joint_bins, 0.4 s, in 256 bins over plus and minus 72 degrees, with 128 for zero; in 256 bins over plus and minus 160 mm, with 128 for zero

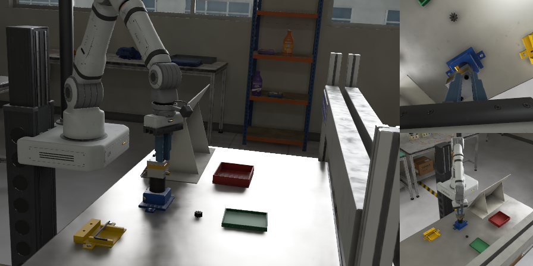R joints 40 24 109 0 46 168, 439 -320 949, 1 0 -100, -47 -88 0, 17. Torso joints 479. Base. Camera 761 -1538 1349, -17 95 -25, 98 19 5

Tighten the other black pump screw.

128 128 128 128 128 89 32 128 128 128 128
